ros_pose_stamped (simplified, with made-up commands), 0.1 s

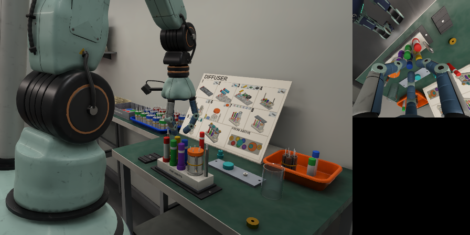R 288 80 146, 1 0 -100, 95 31 1, 24, tips 0 -20 146, 18 10 147, -17 10 146. Base. Camera -169 -441 360, 63 73 -25, 76 -65 0
pose: {position: {x: 0.2885, y: 0.0797, z: 0.1464}, orientation: {x: 0.589, y: 0.808, z: 0.004, w: 0.004}}
gripper: {position: 0.0242}
thumb: {thumb_x: 0.0000, thumb_y: -0.0200, thumb_z: 0.1465}
index: {index_x: 0.0176, index_y: 0.0098, index_z: 0.1467}
middle: {middle_x: -0.0175, middle_y: 0.0099, middle_z: 0.1464}
base: {forward: 0.0000, left: 0.0000, turn_left: 0.000}

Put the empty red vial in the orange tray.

pose: {position: {x: 0.2788, y: 0.0994, z: 0.1509}, orientation: {x: 0.415, y: 0.910, z: 0.005, w: 0.003}}
gripper: {position: 0.0244}
thumb: {thumb_x: 0.0000, thumb_y: -0.0201, thumb_z: 0.1465}
index: {index_x: 0.0184, index_y: 0.0100, index_z: 0.1468}
middle: {middle_x: -0.0170, middle_y: 0.0092, middle_z: 0.1464}
